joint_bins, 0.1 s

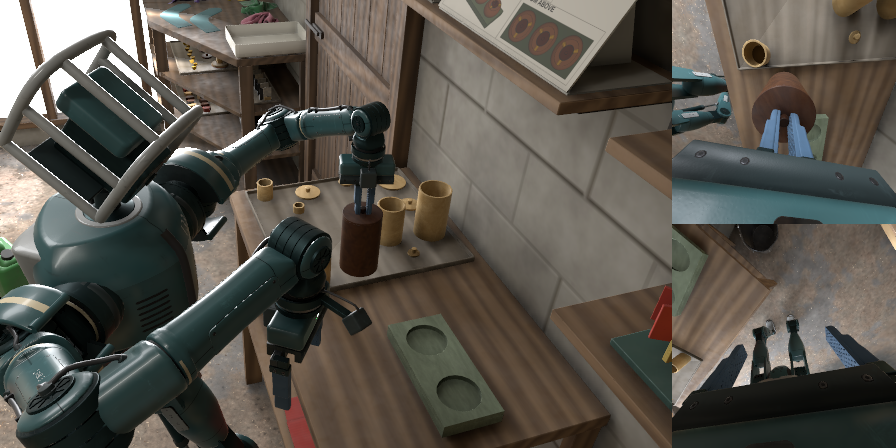R joints 125 35 -95 101 -59 100 -113, 397 -126 357, 0 0 -100, 0 -100 0, 110. L joints 71 83 -46 113 99 -115 143, 345 409 270, -1 0 -100, 93 36 -1, 13. Torso joints 419. Base. Camera 598 -679 1024, -22 78 -58, 95 30 4

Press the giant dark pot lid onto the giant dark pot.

128 128 128 128 128 128 128 255 138 124 118 126 128 128 130 0 127 128 128 128
